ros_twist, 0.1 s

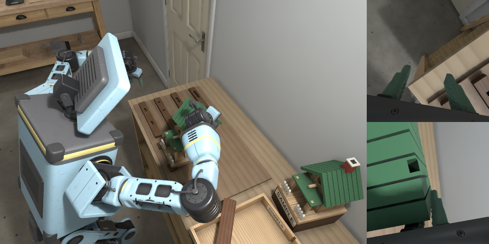R 568 -255 1131, 71 19 -68, 70 -10 71, 12. L 576 411 944, 19 10 -98, 42 -91 -1, 59. Base. Camera -25 -730 1923, 45 52 -73, 75 -66 0

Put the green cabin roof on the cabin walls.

right_twist: {linear: {x: 0.011, y: 0.057, z: 0.010}, angular: {x: -0.02, y: -0.01, z: 1.10}}
right_gripper: {position: 0.000}
left_twist: {linear: {x: 0.000, y: 0.000, z: 0.000}, angular: {x: 0.00, y: 0.00, z: 0.00}}
left_gripper: {position: 0.059}
cmd_vel: {linear: {x: 0.000, y: 0.000}, angular: {z: 0.00}}
